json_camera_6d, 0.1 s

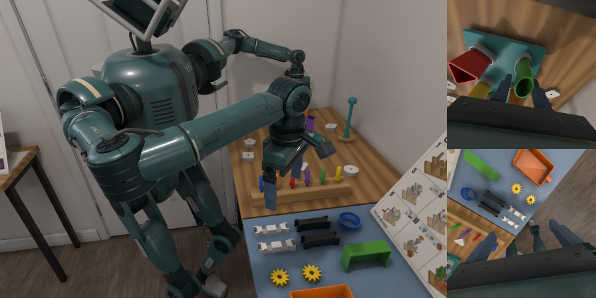R 131 83 621, 7 84 53, -59 47 -66, 110. L 344 -215 1353, 8 94 32, 99 -10 4, 40. Base. Camera 660, -7 -84 -53
{"right": {"position": [0.131, 0.083, 0.621], "rotation": [0.805, 0.264, -0.532, -0.589, 0.467, -0.659], "gripper": 0.110}, "left": {"position": [0.344, -0.215, 1.353], "rotation": [-0.073, -0.316, 0.946, 0.994, -0.101, 0.043], "gripper": 0.040}, "base": [0.000, 0.000, 0.000]}

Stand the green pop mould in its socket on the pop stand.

{"right": {"position": [0.131, 0.083, 0.621], "rotation": [0.805, 0.264, -0.532, -0.589, 0.467, -0.660], "gripper": 0.110}, "left": {"position": [0.344, -0.214, 1.353], "rotation": [-0.074, -0.317, 0.946, 0.994, -0.101, 0.044], "gripper": 0.047}, "base": [0.000, 0.000, 0.000]}
